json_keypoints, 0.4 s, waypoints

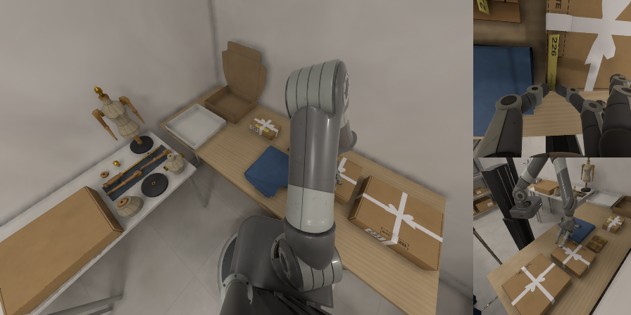R 479 -152 85, -3 -7 -100, -45 -89 7, 10, tips 0 -17 176, 30 111 168, 0 16 178, -30 101 173. Base. Camera 9 172 836, 54 12 -83, 22 -97 0
{"arm": {"points": [483.4, -144.5, 204.7, 485.8, -139.3, 83.9, 472.5, -165.7, 86.1], "thumb": [0.0, -17.1, 175.8], "index": [30.3, 111.3, 167.9], "middle": [0.0, 15.8, 178.0], "ring": [-30.3, 101.1, 172.6]}, "base": [0.0, 0.0, 0.000]}

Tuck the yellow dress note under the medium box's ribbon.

{"arm": {"points": [476.4, -145.6, 209.9, 482.9, -132.4, 89.6, 467.8, -162.6, 90.2], "thumb": [0.0, -19.7, 175.8], "index": [30.3, 121.2, 160.0], "middle": [0.0, 17.6, 178.0], "ring": [-30.3, 123.8, 157.6]}, "base": [0.1, 0.0, 0.001]}
